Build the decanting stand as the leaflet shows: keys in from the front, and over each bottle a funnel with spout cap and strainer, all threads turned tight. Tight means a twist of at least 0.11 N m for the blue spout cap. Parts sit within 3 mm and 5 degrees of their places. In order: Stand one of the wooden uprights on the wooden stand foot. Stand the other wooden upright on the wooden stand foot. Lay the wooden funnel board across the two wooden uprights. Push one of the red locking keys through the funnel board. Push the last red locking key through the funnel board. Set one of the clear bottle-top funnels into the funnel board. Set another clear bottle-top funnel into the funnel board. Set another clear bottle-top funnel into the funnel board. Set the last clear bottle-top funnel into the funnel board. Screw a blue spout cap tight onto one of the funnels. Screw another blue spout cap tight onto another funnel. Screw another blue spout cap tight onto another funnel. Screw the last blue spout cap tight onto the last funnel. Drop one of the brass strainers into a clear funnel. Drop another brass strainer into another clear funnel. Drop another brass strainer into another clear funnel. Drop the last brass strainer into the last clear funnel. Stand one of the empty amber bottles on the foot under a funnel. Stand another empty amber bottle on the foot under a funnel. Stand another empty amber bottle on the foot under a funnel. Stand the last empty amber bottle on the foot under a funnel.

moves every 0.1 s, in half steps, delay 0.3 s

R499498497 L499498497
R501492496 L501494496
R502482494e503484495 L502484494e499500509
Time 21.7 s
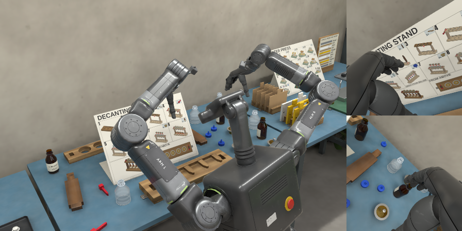C527 R567661625500600500432500573096t515488623i521606624m504606625r487607622l472604602e646646575 L484652561500600500568500427096t515512623i521394624m504394625r487393622l472396602e461628478

R503470492502500501500e506468492 L504470493502500501500e497496512
R504460493e508452488 L504460493e499486512
R503454495502500501500e506442487 L503454492502500501500e503476509
R501446496e502432487 L501446496e507470507
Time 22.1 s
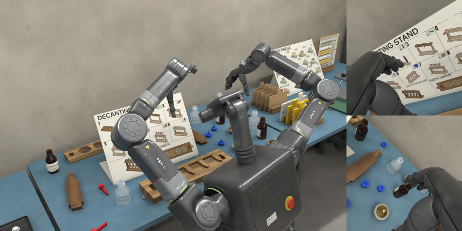C527 R567659625500600500432500573096t515488623i521606624m504606625r487607622l472604602e646645574 L484650561500600500568500427096t515512623i521394624m504394625r487393622l472396602e461628478

R499438497e497428486 L499440497e512466508
R499446497e499434487 L499448497e513468506
R499452497e499442490 L499454497e511468502
R499460497e503448492 L499460497e509468501
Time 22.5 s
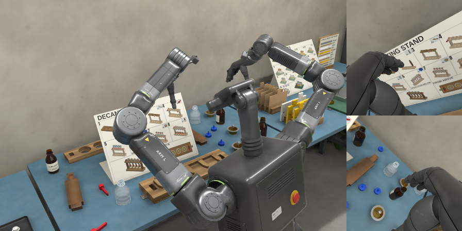C527 R568648624499600501431499573096t515488623i521606624m504606625r487607622l472604602e647633571 L485639560499600501568501427096t515512623i521394624m504394625r487393622l472396602e461623480

R498456499e503446492 L499458497e509466501
R499450497e501442491 L499450497e512464501
R499452497e500444493 L499454497e511464502
R499454497e500444493 L497454498e511464502
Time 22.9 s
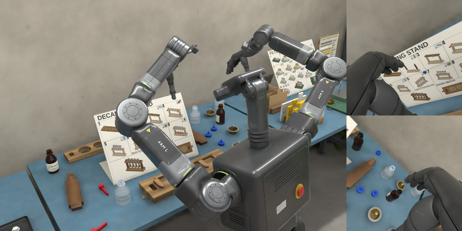C527 R568639624499600500431499573096t515488623i521606624m504606625r487607622l472604602e647621569 L485630560500600501568501427096t515512623i521394624m504394625r487393622l472396602e464616480

R498454499e500446493 L498456499e511464502
R498456499e499448494 L498456499e511466502
R499456497e499452494 L499458497e511468502
R499458497e501454496 L499460497e508470503
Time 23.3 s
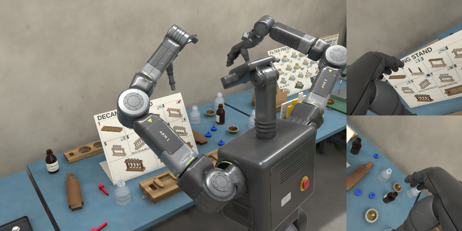C527 R568630625499600500431499573096t515488623i521606624m504606625r487607622l472604602e647609567 L484620560500600501568501427096t515512623i521394624m504394625r487393622l472396602e466609480

R499458497e499454497 L499460497e508468503
R498458499e499452497 L499458497e508466503
R499456497e499452497 L497458498e508468506
R499456497e498452499 L498458499e508468506
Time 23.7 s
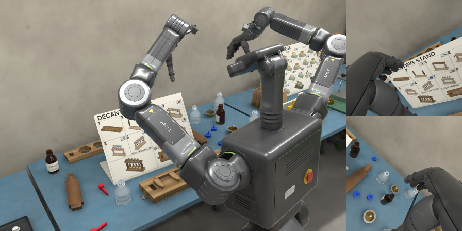C527 R567621625499600500432499573096t515488623i521606624m504606625r487607622l472604602e646598566 L484612561500600501568501427096t515512623i521394624m504394625r487393622l472396602e467602481

R497454498e497452498 L498456499498500499500e509468508
R497456498498500499500e496454499 L499456497e509470508
R498458499e497456501 L497460498e506474509
R499466497e502460501 L497466498e502478508
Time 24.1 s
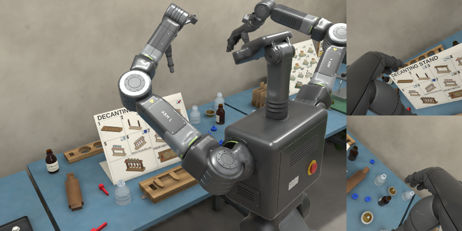C527 R567613625499600500432499573096t515488623i521606624m504606625r487607622l472604602e646588565 L484603561500600501568501427096t515512623i521394624m504394625r487393622l472396602e469595481

R499476497e504470501 L498478499e501488510
Re503484502 L499488497e502500511
Le502508508
R499498497
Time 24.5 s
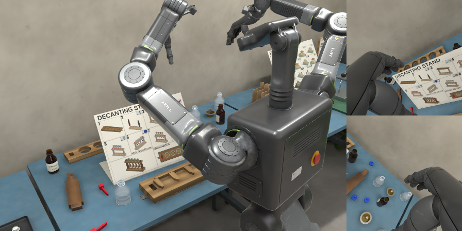C527 R567605625500600499431500573096t515488623i521606624m504606625r487607622l472604602e646578565 L484596561500600500568500427096t515512623i521394624m504394625r487393622l472396602e470590483

hold
hold
hold
E504510
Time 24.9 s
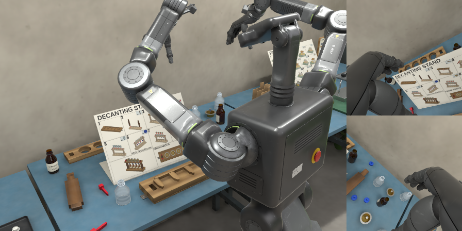C527 R567605625500600499432500573096t515488623i521606624m504606625r487607622l472604602e646577565 L484596561500600500568500427096t515512623i521394624m504394625r487393622l472396602e470590484

E514535
E525564
E533584
E532581
E523558
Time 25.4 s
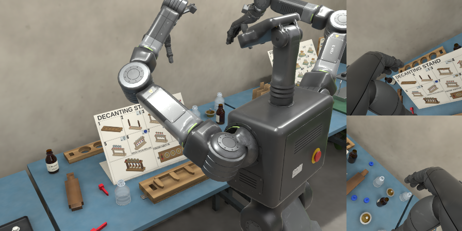C527 R567605625500600500432500573096t515488623i521606624m504606625r487607622l472604602e646576565 L484596561500600500568500427096t515512623i521394624m504394625r487393622l472396602e470590484

hold
hold
hold
hold
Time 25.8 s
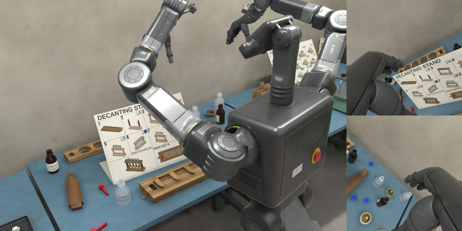C527 R567605625500600500432500573096t515488623i521606624m504606625r487607622l472604602e646576565 L484596561500600500568500427096t515512623i521394624m504394625r487393622l472396602e470590484

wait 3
R503496497
R514500499500504500500
R533506503499508504500
R548514504496512507500
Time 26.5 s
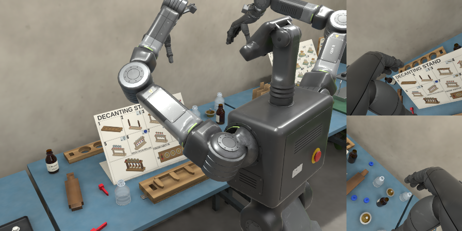C527 R567605625500600500432500573096t515488623i521606624m504606625r487607622l472604602e646576565 L484595561500600500568500427096t515512623i521394624m504394625r487393622l472396602e470590484

R561524505495514509500e546540494
R565534503492514509500e551550492
R561544499489514512500e552564494
R551556495486514515500e548578498
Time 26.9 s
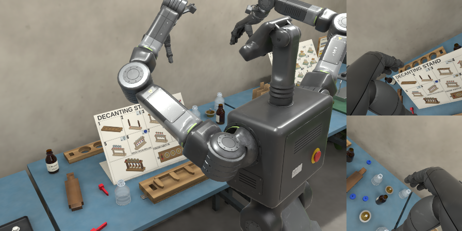C527 R572606626497600498435499576096t515488623i521606624m504606625r487607622l472604602e651580565 L483596561500600500568500427096t515512623i521394624m504394625r487393622l472396602e470590484

R534564490485512516500e543588501
R514570485485508516500e530598509
R491570478486502515500e516602515
R466568472486496515500e502600521
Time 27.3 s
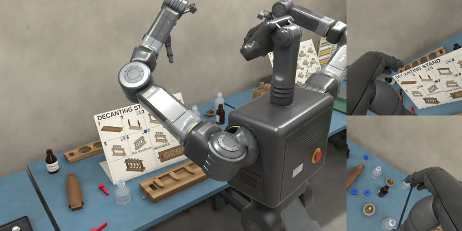C527 R585616627488599492443500582096t515488623i521606624m504606625r487607622l472604602e661593563 L484595561500600500568500427096t515512623i521394624m504394625r487393622l472396602e470590484

R446558467488492513500e485590525
R429548462489490512500e473582532
R423536459492488512500e466572531
R421518459495486512500e456560533
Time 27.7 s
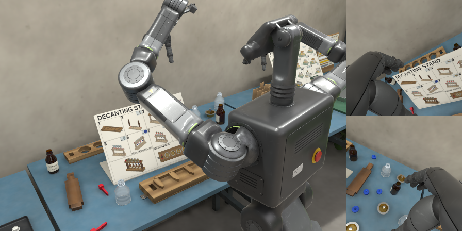C527 R584630623476595482445502584096t515488623i521606624m504606625r487607622l472604602e665614566 L484595561500600500568500427096t515512623i521394624m504394625r487393622l472396602e470590484

R425514458497486509500e457550529
R434502463499486507500e461532524
R448502468502490504500
R465498476500494503500
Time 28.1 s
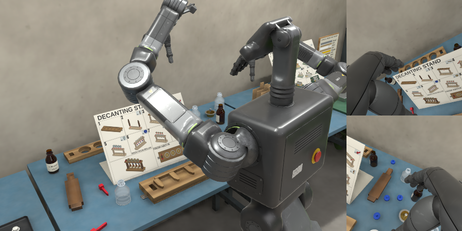C527 R568639615470592474438503579096t515488623i521606624m504606625r487607622l472604602e658629573 L483596561500600500568500427096t515512623i521394624m504394625r487393622l472396602e470590484

R482496484500496503500
R494496492
hold
hold
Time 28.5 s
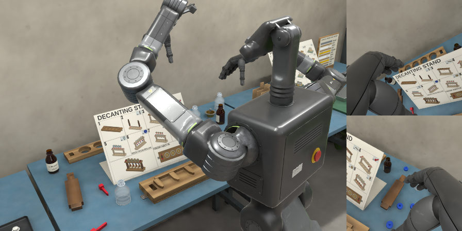C527 R557640609469591471432500574096t515488623i521606624m504606625r487607622l472604602e651635577 L483596561500600500568500427096t515512623i521394624m504394625r487393622l472396602e470590484

hold
hold
hold
R500494494
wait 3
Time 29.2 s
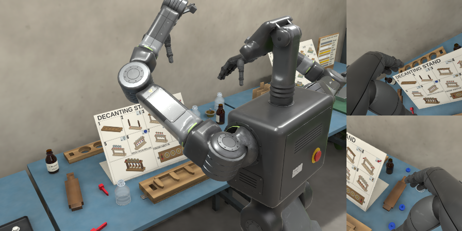C527 R556639608469590471432500573096t515488623i521606624m504606625r487607622l472604602e651635577 L484595561500600500568500427096t515512623i521394624m504394625r487393622l472396602e470590484

B501501497
B506503484
B512506466
R496498499 B518508452
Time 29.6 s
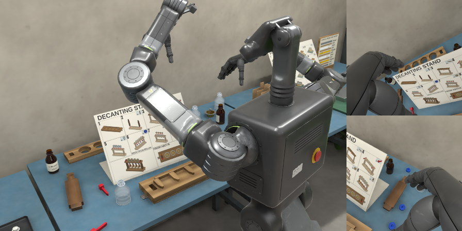C527 R556639608469590471432500573096t515488623i521606624m504606625r487607622l472604602e651635577 L484595561500600500568500427096t515512623i521394624m504394625r487393622l472396602e470590484

B519509449
B515508459
B508505477
hold
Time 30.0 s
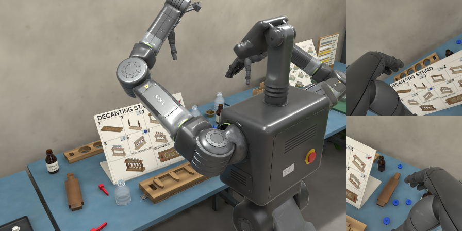C527 R565639610466590475440500580096t515488623i521606624m504606625r487607622l472604602e655635572 L489595571500600500560500420096t515512623i521394624m504394625r487393622l472396602e467590494

hold
hold
hold
hold
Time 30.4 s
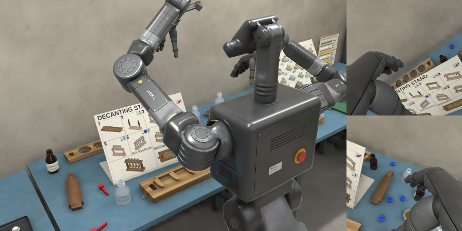C527 R570639612464590476444500583096t515488623i521606624m504606625r487607622l472604602e659635566 L491596578500600500556500417096t515512623i521394624m504394625r487393622l472396602e465590504

hold
hold
hold
hold
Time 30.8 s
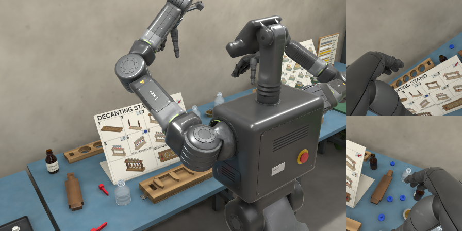C527 R570639611464590476444500583096t515488623i521606624m504606625r487607622l472604602e658635566 L491595577500600500556500417096t515512623i521394624m504394625r487393622l472396602e465590503

L484514487500494500500t500497501i500503501m500504500r500504500l500503502e482498483
L464536481500488500500t500491501i500509501m500509500r500510500l500507504e464496467
L444556472500480500500t500488501i500511501m500512500r500512500l500509504e452494453
L436566467500476500500t500494500i500505500m500505500r500505500l500504502e448494444
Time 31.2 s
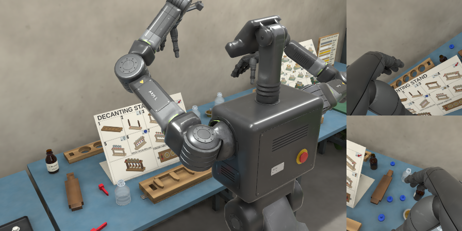C527 R570639611464590476444500583096t515488623i521606624m504606625r487607622l472604602e658635566 L491596577500600500556500417096t515512623i521394624m504394625r487393622l472396602e465590503

L431572463501474498500t500496500i500504500m500505500r500505500l500502501e448500444
L431576463501474498500t500495501m500502500l500502501e452520453
L429576462500472500500t500482501i500509501m500506500e455536463
L428578464500472500500t500498500i500501500m500501500e458542465
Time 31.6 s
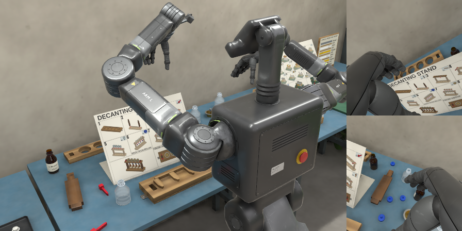C527 R570639611464590476444500583096t515488623i521606624m504606625r487607622l472604602e658635566 L480608572500600500567500426082t515501624i521405626m504404625r488404622l472403606e456589494

L430574465500474500500t500489500i500505500m500504500e463540466
L428578464500474500500t500508499i500497499m500499500e466540465
L427576461500472500500t500507499
L429576462500472500500
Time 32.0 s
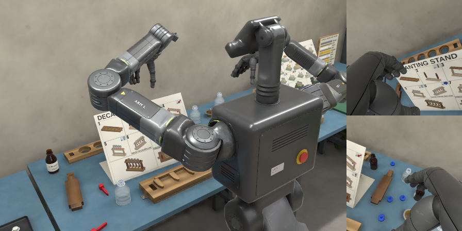C527 R570639611464590476444500583096t515488623i521606624m504606625r487607622l472604602e658635566 L465624565500600500580500441068t515492625i521410626m504408625r488407622l472406607e446595485

L429578462500472500500
L430576465500474500500
L428578464500472500500
L428576464500472500500e483532467
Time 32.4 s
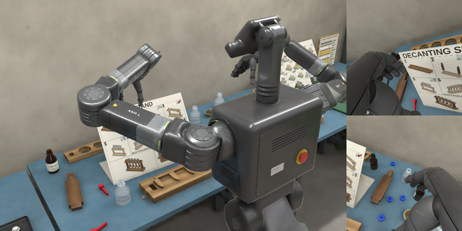C527 R570639611464590476444500583096t515488623i521606624m504606625r487607622l472604602e658635566 L450640558500600500590500457075t515498624i521408625m504408625r488407622l472406607e439604477

L427578461499472502500
L429576462500474500500
L429576462500474500500
L428578464500472500500
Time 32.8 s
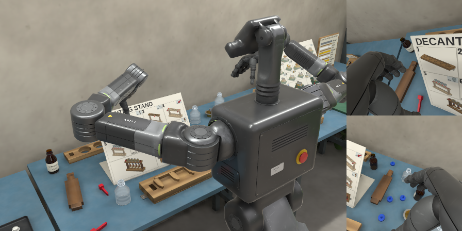C527 R570639611464590476444500583096t515488623i521606624m504606625r487607622l472604602e658635566 L436657551500600500597500476076t515499624i521408625m504408625r488407622l472406607e435612470

L430576465500472500500
L430576465502472501500
L430576465502474501500
L429578462499474502500
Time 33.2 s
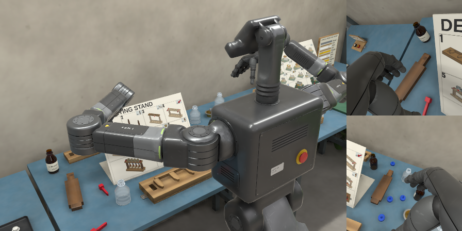C527 R570639611464590476444500583096t515488623i521606624m504606625r487607622l472604602e658635566 L421673544501600500600499495076t515499624i521408625m504408625r488407622l472406607e432620465

L429576462500472500500
L431574466500472500500
L433572467502474501500
L439568469501478503500
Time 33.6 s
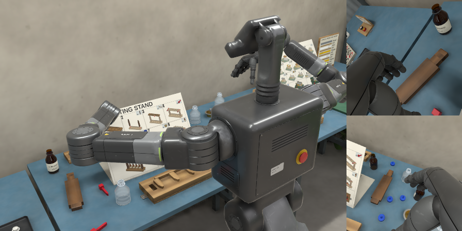C527 R570639611464590476444500583096t515488623i521606624m504606625r487607622l472604602e658635566 L406690536500600500599500514076t515499624i521408625m504408625r488407622l472406607e432627462

L451552472501482503500
L467536481500486500500
L482516491500492500500e503502509
L493504496
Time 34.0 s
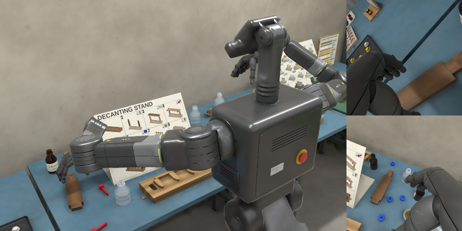C527 R570639611464590476444500583096t515488623i521606624m504606625r487607622l472604602e658635566 L393705530500600500595500532076t515499624i521408625m504408625r488407622l472406607e433635462

hold
hold
hold
hold
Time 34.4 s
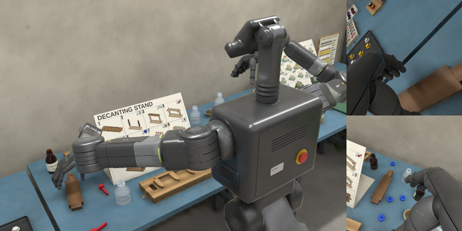C527 R570639611464590476444500583096t515488623i521606624m504606625r487607622l472604602e658635566 L390708528500600500593500536076t515499624i521408625m504408625r488407622l472406607e434636464

L501496498
L502496497
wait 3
L498516499
L497536501
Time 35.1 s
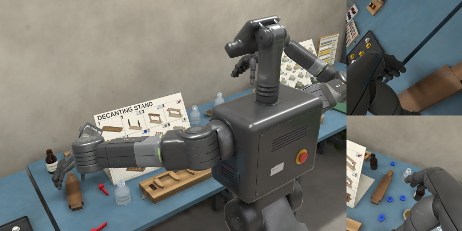C527 R570639611464590476444500583096t515488623i521606624m504606625r487607622l472604602e658635566 L390708528500600500593500536076t515499624i521408625m504408625r488407622l472406607e434636464

L498550503
L499550504
L499544502
L501534498
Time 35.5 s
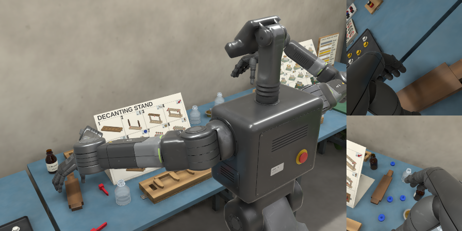C527 R570639611464590476444500583096t515488623i521606624m504606625r487607622l472604602e658635566 L389713528500600500593500536076t515499624i521408625m504408625r488407622l472406607e434638465

L501518498
hold
hold
hold
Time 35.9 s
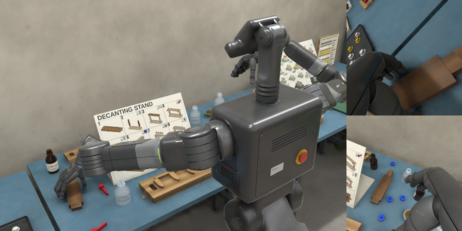C527 R570639611464590476444500583096t515488623i521606624m504606625r487607622l472604602e658635566 L389722529500600500593500536076t515499624i521408625m504408625r488407622l472406607e436643468

Lt500494500i500506500m500505500r500505500l501510502
hold
L499498497t500494500i500506500m500505500r500505500l500508501
Lt500495500i500506500m500505500r500505500l500505500
Lt500495500i500506500m500505500r500505500l500504500
Lt500495500i500505500m500505500r500505500l500505500
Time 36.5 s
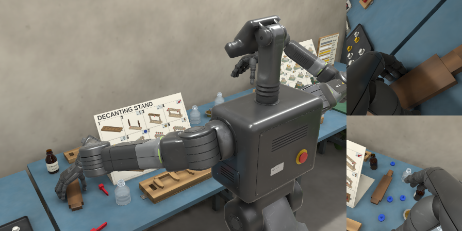C527 R570639611464590476444500583096t515488623i521606624m504606625r487607622l472604602e658635566 L389722529500600500593500536068t515495624i521412625m504411625r488411622l473414609e437644468

Lt500495500i500505500m500505500r500505500l500505500
Lt500496500i500505500m500505500r500505500l500504500
Lt500501500i500500501m500505500r500505500l500505500
Lt500494500i500502500m500501500r500505500l500499500
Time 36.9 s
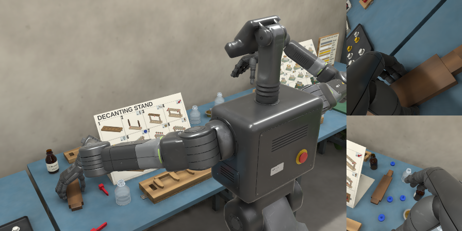C527 R570639611464590476444500583096t515488623i521606624m504606625r487607622l472604602e658635566 L389722529500600500593500536056t515489624i521419625m504417625r488417622l473420609e437644468

Lt501480498i500509499m500503499r500502500l500499500
Lt502467493i500515497m500506498r500503500
L501484498t502465492i500517497m500508498r500504499
L501460498t502465491i499519496m500510498l500501500
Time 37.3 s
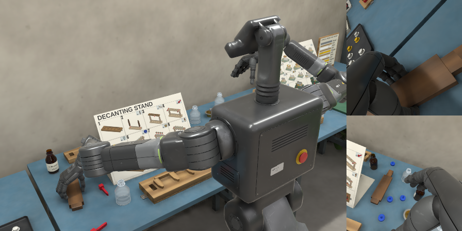C527 R570639611464590476444500583096t515488623i521606624m504606625r487607622l472604602e658635566 L389722529500600500593500536054t515490624i521420626m504421626r488422622l473425609e437644468

L499428497503502499500m500511498l500502500e483460475
L499406497506504499500t501466491i499520496e479450467
L499392497508504498500e479448462
L501386496509506497500e482452462
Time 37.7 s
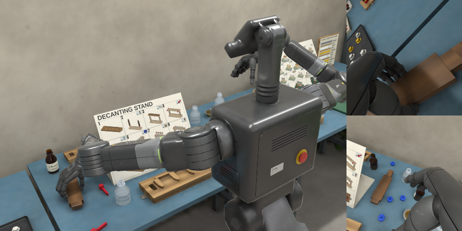C527 R570639611464590476444500583096t515488623i521606624m504606625r487607622l472604602e658635566 L389719529500600500593500536050t516486624i521421625m504420625r487421622l473424609e436642467

L501382496509506497500e486450464
L499382497509506497500
L499386497509506497500
L501384496509506497500t500466491
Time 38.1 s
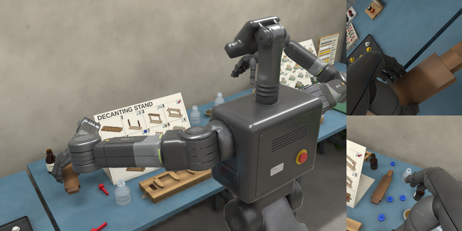C527 R570639611464590476444500583096t515488623i521606624m504606625r487607622l472604602e658635566 L389698529501600505594497533050t516486624i520421625m504421625r487421622l473425609e432632460

L514390500511508495500
L534396506516512494500e497464472
L560420514522514493500e498474467
L586452519524516492500e498490463
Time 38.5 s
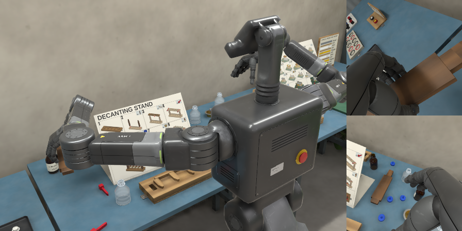C527 R570639611464590476444500583096t515488623i521606624m504606625r487607622l472604602e658635566 L389675529504599511595493529050t516486624i520421625m504421625r487421622l473425609e430623453

L602480524526518491500e499504466
L608492526526518491500
L608498529527518492500t499466491i500520496
L607502528526516491500
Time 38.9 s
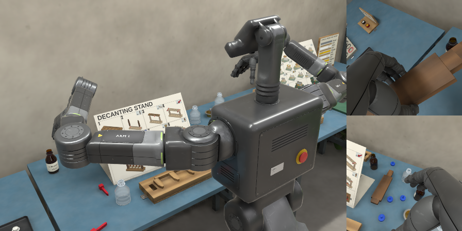C527 R570639611464590476444500583096t515488623i521606624m504606625r487607622l472604602e659635566 L401658532510597524597486518050t516486624i520421625m504421625r487421622l473425609e430618447

L605500529526516491500
L608502529526518491500e499508497
L608500529528518490500
L605502526526518491500
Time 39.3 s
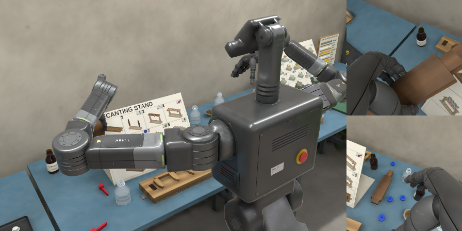C527 R570639611464590476444500583096t515488623i521606624m504606625r487607622l472604602e659635566 L423657539519590540598478503050t515486624i520421625m504421625r487421621l473425609e430621442

L604500528526518491500
L605502529526518491500
L607502530527518492500e503518531
L607500530527518492500e504522537
